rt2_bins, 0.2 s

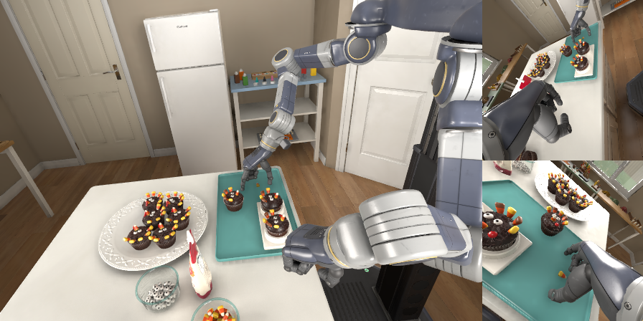R 453 -103 16, -5 9 -99, 99 17 -3, 56, tips 16 3 124, 16 103 124, 6 44 74, -10 41 66, -22 39 59. L 391 354 146, 1 0 -100, -58 81 0, 9, tips 18 -30 106, 18 -65 108, 7 -43 74, -10 -40 66, -22 -39 59. Base. Camera 496 651 575, 1 -86 -52, -99 5 -10

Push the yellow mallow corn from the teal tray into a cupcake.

0 125 133 145 123 127 134 137 128 129 128 128 124 129 128 128 126 128 128 127 129 128 126 128 127 128 128 128 128 230 128 128 128 128 128 128 128 128 128 128 128 128 128 128 128 128 128 128
